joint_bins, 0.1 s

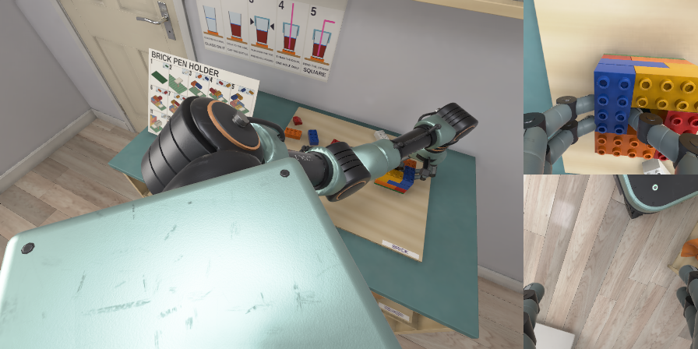R joints -27 18 99 17 -72 -67, 247 -333 653, 0 0 -100, 34 94 0, 126, tips 0 -75 146, 12 74 147, -12 74 147. L joints 45 9 52 3 -88 -50, 661 331 872, 15 7 -99, -70 71 -6, 25, tips 0 22 144, 12 -20 145, -12 -20 145. Torso joints 748. Base. Head 71 55. Camera 69 65 1499, 19 54 -82, 94 -33 0

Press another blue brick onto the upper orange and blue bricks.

128 128 128 128 128 128 255 128 128 128 128 128 128 128 128 128 135 129 118 130 126 127 20 128 134 132 128 124 130 128 123 131 128 128 128 128 128 128
